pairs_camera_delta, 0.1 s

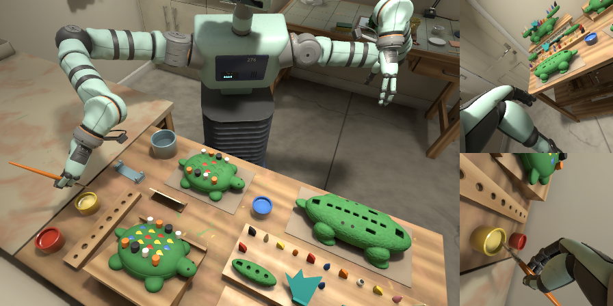R -408 64 625, -77 47 43, 10 76 -65, 8, tips 13 27 105, 20 47 105, 5 48 105. L 418 -178 739, -2 67 75, -7 -74 66, 81, tips 13 10 103, 18 -89 104, 3 -90 105. Base. Camera 632, 2 -67 -74

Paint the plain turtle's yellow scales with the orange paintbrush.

R: position x=-11 y=+15 z=-9 rotation rx=-1.3 ry=-3.0 rz=-2.7 grip=-8 thumb thumb_x=+1 thumb_y=+4 thumb_z=+0 index index_x=+0 index_y=-2 index_z=+0 middle middle_x=+0 middle_y=-1 middle_z=-1 | L: position x=+0 y=+0 z=+0 rotation rx=+0.1 ry=+0.0 rz=+0.0 | base forward=+0 left=+0 turn_left=+0.0
